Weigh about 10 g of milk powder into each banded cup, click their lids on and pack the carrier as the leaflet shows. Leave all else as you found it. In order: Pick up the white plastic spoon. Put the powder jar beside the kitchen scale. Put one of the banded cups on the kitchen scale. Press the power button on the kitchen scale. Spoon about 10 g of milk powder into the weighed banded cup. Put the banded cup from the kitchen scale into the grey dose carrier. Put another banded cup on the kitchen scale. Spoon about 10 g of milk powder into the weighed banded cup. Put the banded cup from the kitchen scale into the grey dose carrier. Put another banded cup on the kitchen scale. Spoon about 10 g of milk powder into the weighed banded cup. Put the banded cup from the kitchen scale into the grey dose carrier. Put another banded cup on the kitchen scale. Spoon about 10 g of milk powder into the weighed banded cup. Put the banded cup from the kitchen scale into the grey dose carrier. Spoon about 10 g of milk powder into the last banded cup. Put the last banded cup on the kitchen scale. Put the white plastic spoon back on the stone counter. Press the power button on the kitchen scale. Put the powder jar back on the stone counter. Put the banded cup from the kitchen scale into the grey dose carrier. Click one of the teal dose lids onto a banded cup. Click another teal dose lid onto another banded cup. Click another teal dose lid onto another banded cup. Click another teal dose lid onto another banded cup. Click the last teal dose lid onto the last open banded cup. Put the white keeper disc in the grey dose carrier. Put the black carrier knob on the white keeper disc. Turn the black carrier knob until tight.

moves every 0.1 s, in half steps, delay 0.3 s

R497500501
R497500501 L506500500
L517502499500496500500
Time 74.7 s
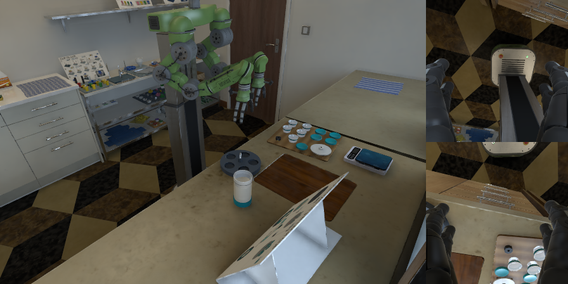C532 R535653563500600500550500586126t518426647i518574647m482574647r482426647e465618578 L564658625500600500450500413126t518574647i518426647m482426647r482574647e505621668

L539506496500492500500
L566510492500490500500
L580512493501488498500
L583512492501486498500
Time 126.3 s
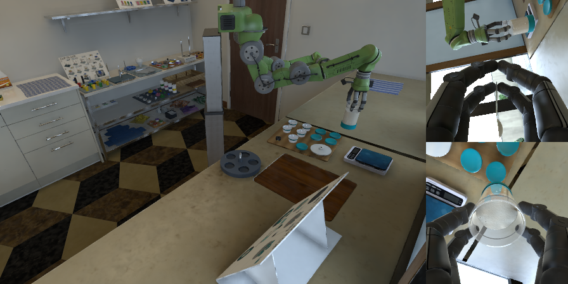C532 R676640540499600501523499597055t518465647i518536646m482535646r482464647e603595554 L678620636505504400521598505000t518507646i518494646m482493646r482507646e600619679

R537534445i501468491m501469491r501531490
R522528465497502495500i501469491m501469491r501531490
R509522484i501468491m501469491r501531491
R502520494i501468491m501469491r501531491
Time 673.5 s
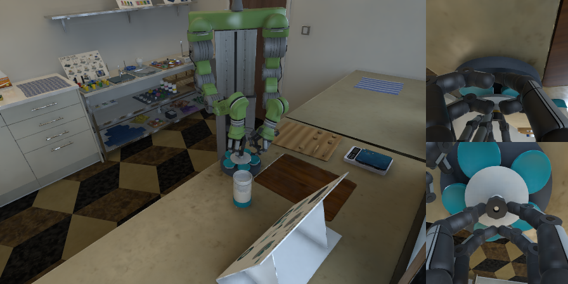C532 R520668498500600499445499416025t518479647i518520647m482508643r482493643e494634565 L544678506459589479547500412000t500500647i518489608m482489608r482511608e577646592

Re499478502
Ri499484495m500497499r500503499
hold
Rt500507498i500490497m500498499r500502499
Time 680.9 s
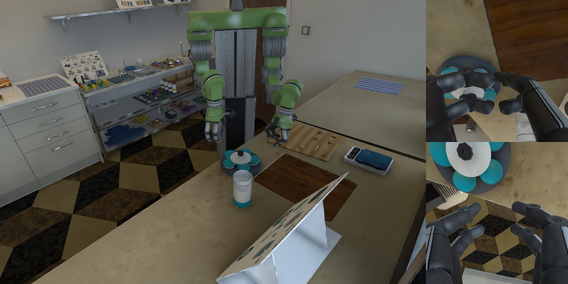C532 R491639489501600500453500412041t518472647i518528647m482528647r482472647e483603560 L568655491484598492553502415000t500500647i518489608m482489608r482511608e578621566

R459474491499532502500 L528478484504498489500
R482486498499516502500 L515488494
R495494503 Le499474497
hold
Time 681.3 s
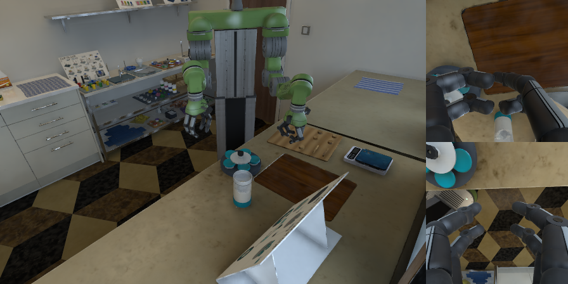C532 R474629485500600500423501436041t518472647i518528647m482528647r482472647e477594557 L581647483499600500557501418000t500500647i518489608m482489608r482511608e579610556

Le498482499
hold
Le498482499
R502500501 Le498482499
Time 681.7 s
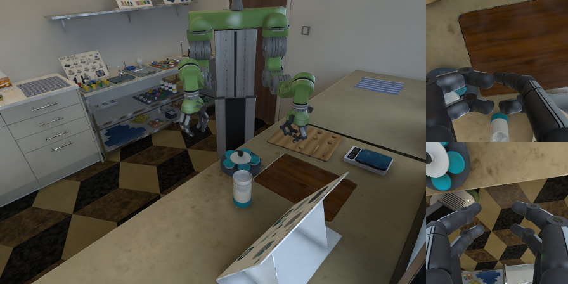C532 R473629485500600500421500438041t518472647i518528647m482528647r482472647e477594557 L581646483500600500557500418000t500500647i518489608m482489608r482511608e579609556

Le498482499
hold
Le498482499
Le498482499
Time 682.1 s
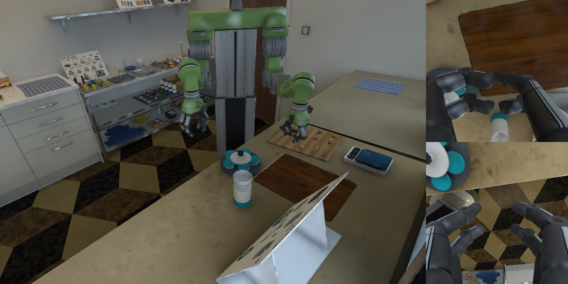C532 R474629484500600500422500438041t518472647i518528647m482528647r482472647e477594556 L581646483500600500557500418000t500500647i518489608m482489608r482511608e579609556

hold
Lt501503501i500499504m500500504r500501504e499486497
Lt505521506i500491521m500491521r500509521e499486497
Lt511546507i500467537m500467537r500533537e499486497
Lt515562500i500450533m500450533r500550533e499486497
Lt510550495i500448517m500448517r500552517e499486497
Lt505526495e499486497
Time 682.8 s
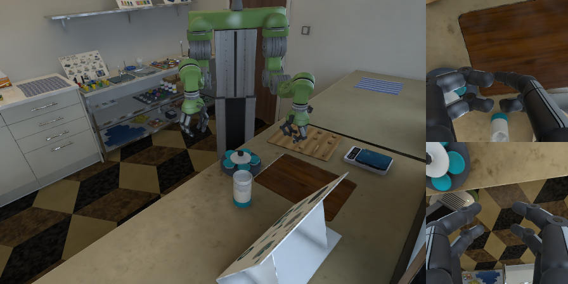C532 R474629484500600500422500438041t518472647i518528647m482528647r482472647e477594556 L581646483500600500557500418012t503512651i518484621m482484621r482516622e579609556

Lt504513496i500484499m500484499r500516499e499486497
Li500495499m500495499r500505499e499486497
Le499486497
Le499486497
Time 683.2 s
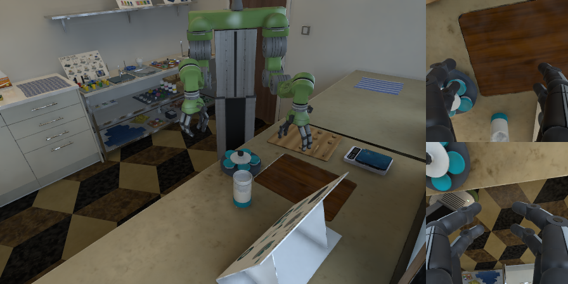C532 R474629484500600500422500438041t518472647i518528647m482528647r482472647e477594557 L581646483500600500557500418125t515569649i518429647m482429647r482571647e579609556

Le499486497
Le499486497
Le499486497
Le499486497
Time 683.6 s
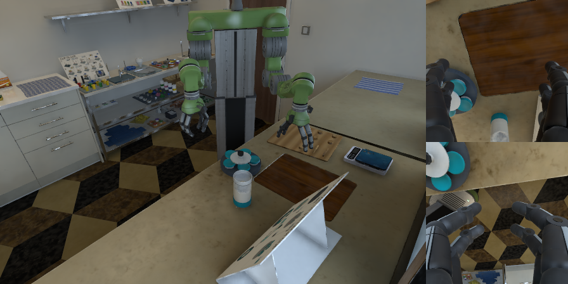C532 R474629484500600500422500438041t518472647i518528647m482528647r482472647e477594556 L581646483500600500557500418126t519574647i518426647m482426647r482574647e579609556

Le499486497
Le499486497
Le499486497
Le499486497
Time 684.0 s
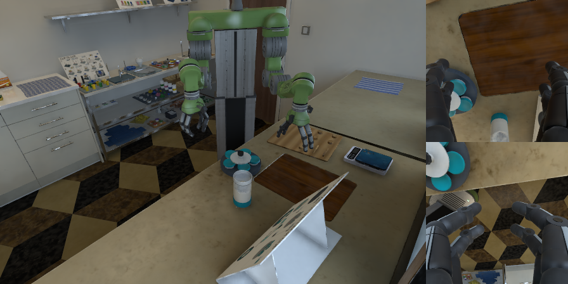C532 R474629484500600500422500438041t518472647i518528647m482528647r482472647e477594557 L581646483500600500557500418126t519574647i518426647m482426647r482574647e579609556

Le499486497
Le499486497
